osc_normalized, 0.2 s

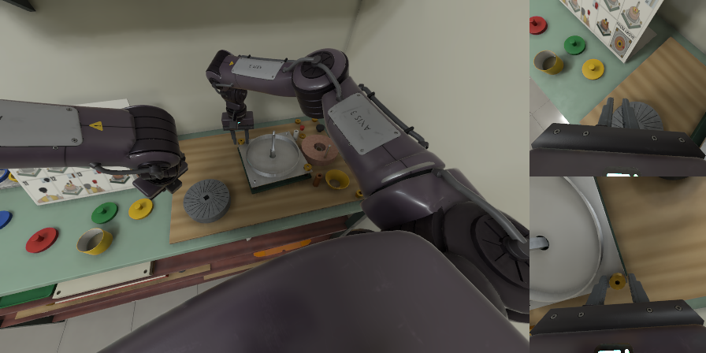R 645 -173 937, 0 0 -100, 36 93 0, 38. L 487 106 1014, 44 25 -86, 50 -87 0, 15. Base. Head -25 54. Camera 123 -32 1438, 52 -25 -82, -43 -90 0

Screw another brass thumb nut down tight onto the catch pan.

[-0.005, -0.002, -0.001, 0.001, 0.001, 0.649, 0.31, 0.000, 0.000, 0.000, 0.000, 0.000, 0.000, 0.73, 0.000, 0.000, 0.000, 0.000, 0.000]
